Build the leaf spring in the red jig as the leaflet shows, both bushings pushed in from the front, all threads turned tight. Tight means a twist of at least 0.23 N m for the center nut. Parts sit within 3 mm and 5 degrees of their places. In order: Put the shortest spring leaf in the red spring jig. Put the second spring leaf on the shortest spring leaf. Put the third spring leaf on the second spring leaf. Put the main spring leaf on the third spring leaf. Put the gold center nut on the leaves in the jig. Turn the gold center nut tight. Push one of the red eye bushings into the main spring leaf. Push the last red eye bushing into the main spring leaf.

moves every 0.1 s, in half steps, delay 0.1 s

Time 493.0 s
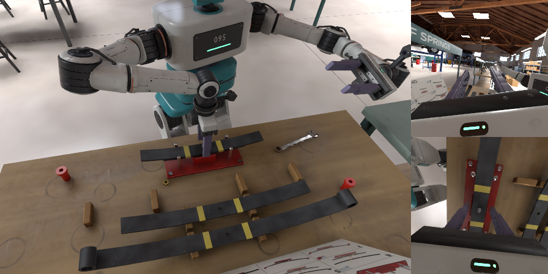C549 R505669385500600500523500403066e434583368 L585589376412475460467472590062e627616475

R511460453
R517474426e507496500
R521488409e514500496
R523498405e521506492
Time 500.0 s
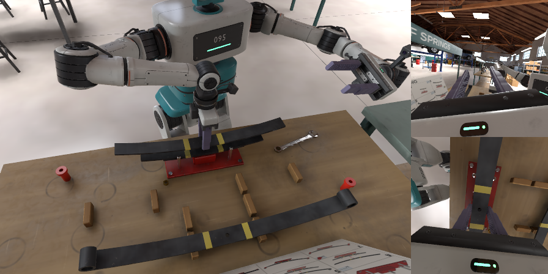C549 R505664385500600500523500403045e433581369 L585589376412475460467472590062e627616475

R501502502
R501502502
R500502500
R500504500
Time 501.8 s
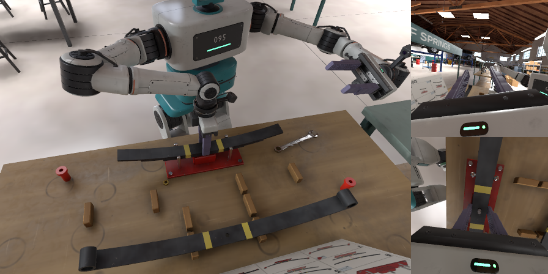C549 R505672385500600500523500403045e435584367 L585589376412475460467472590062e627616475

hold
hold
hold
R498500501500500500500
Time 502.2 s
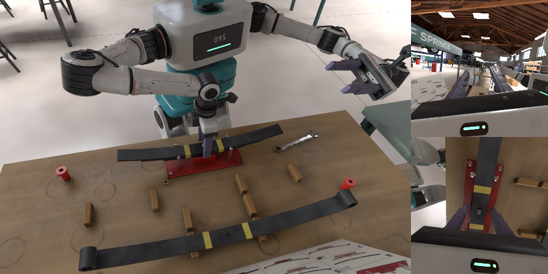C549 R506672385500600500523500403066e435584367 L585589376412475460467472590062e627616475

hold
hold
R500478500
R501456497
R506446482e490476511
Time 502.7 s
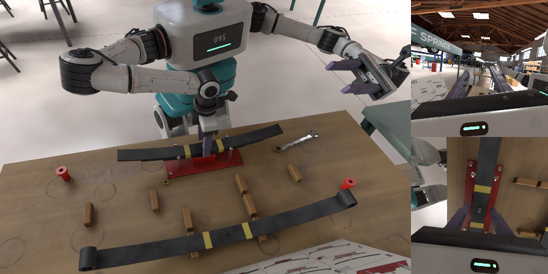C549 R505669385500600500523500403066e435584368 L585589376412475460467472590062e627616475

R509450461
R516466431
R521484409
R522494399
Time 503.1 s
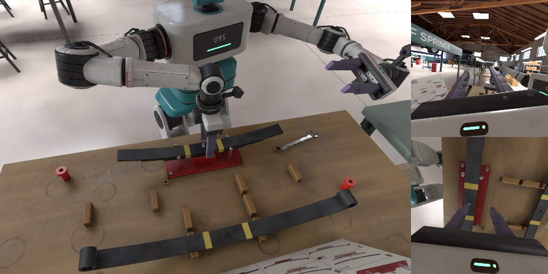C549 R508660373500600500523500403066e434581369 L585589376412475460467472590062e627616475

R523498396e525506491
R525502397e534504490
R525506397e540510489
R524508395e546512490
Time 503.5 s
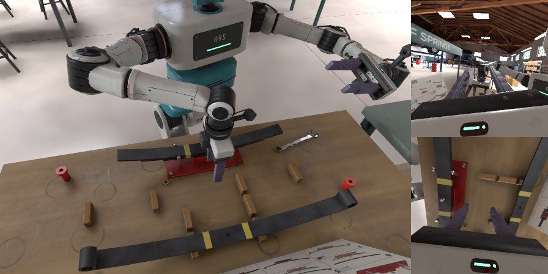C549 R513659351499600501523501403066e439583367 L585589376412475460467472590062e627616475

R524508395
R524508395
R525512397
R523520405
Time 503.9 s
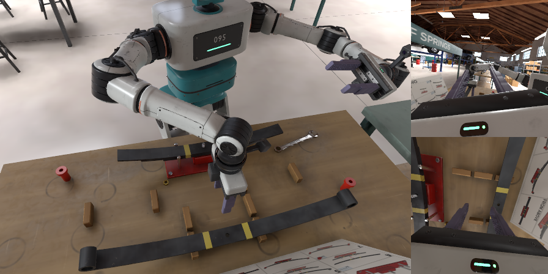C549 R518661328499600501523502403066e452587365 L585589376412475460467472590062e627616475

R520530419496500498500
R513534445
R505534471
R503524486
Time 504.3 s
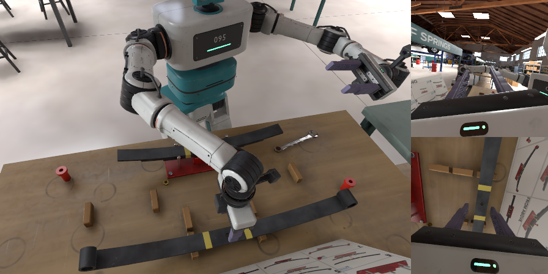C549 R521667313500600501523501403066e466594364 L585589376412475460467472590062e627616475

R503510493
R501504497
hold
hold
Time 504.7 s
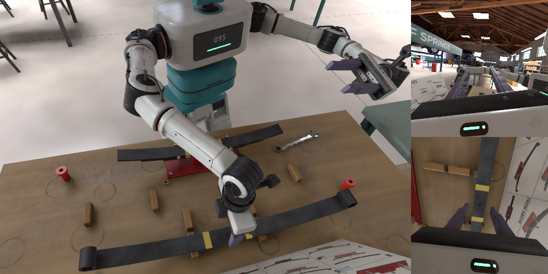C549 R522669312500600500523500403066e467596364 L585589376412475460467472590062e627616475

hold
hold
R500518500
R500534500
R500538500
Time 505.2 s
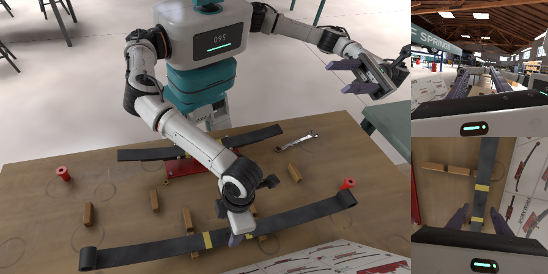C549 R522671312500600500523500403066e467597364 L585589376412475460467472590062e627616475

R500534500
R501530502
R500524500
R500514500
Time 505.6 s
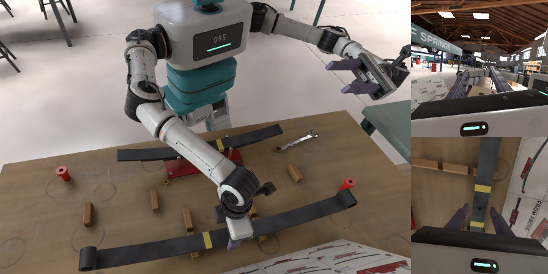C549 R522679312500600500523500403066e468601363 L585589376412475460467472590062e627616475

hold
R500500500
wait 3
R500500500500500500460
R500500500500500500460
R500500500500500500460
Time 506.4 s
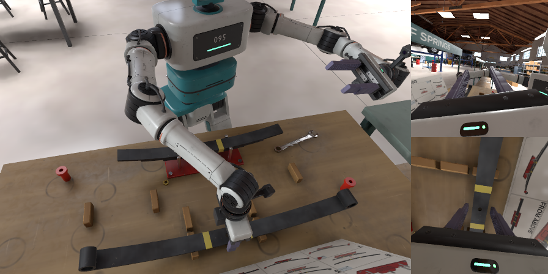C549 R522681312500600500523500403066e467602363 L585589376412475460467472590062e627616475

hold
R500500500500500500460
R501500502501500502490
R501500502501500502490
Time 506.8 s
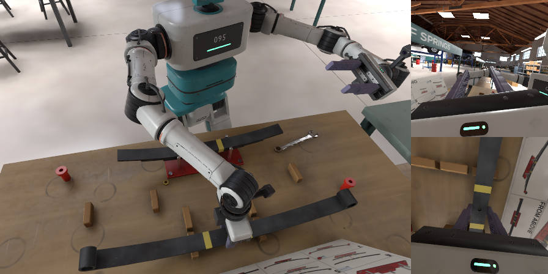C549 R522681312500600500523499403045e467602363 L585589376412475460467472590062e627616475

R501500502500500500490
hold
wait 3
R500478507
R496456517
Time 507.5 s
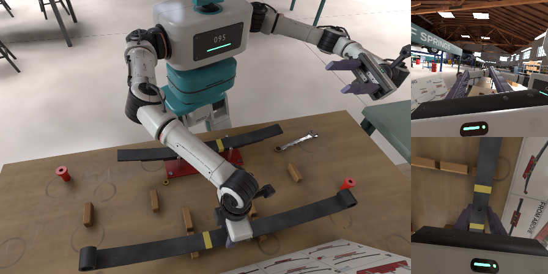C549 R522681312500600500523500403045e468602363 L585589376412475460467472590062e627616475

R490438541500500500500
R486434572e434442501
R482438596
R476448605
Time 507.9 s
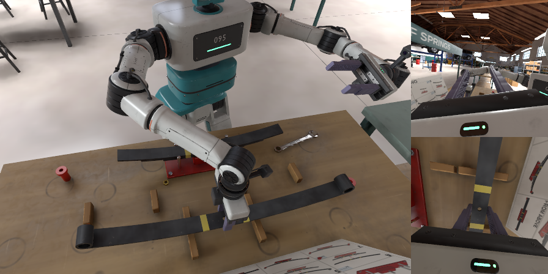C549 R519672324499600499522500402045e458594363 L585589375412475460467472590062e627616475

R475458607
R475464607
R478462608e452476514
R478462608e460474515
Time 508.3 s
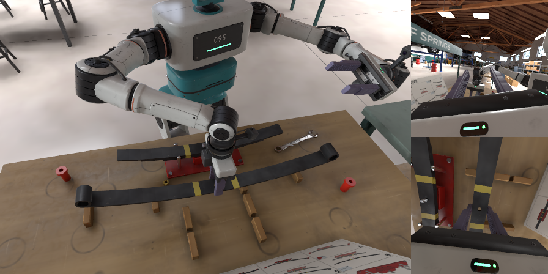C549 R513666347500600499522499402045e443587365 L585589375412475460467472590062e627616475

R478464608e467474516
R477466606e473478514
R477472604e480482513
R480480597e487484510
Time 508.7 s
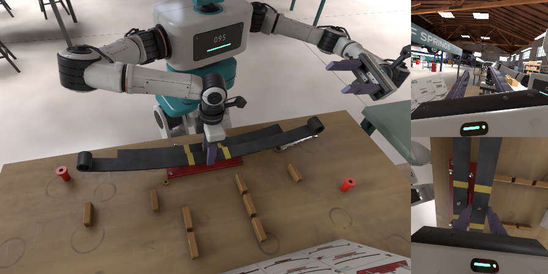C549 R508661371500600499522499402045e435582368 L585589375412475460467472590062e627616475

R486494572e496492505
R493504542e503498501
R497504518e507500500
R500496507e503500501
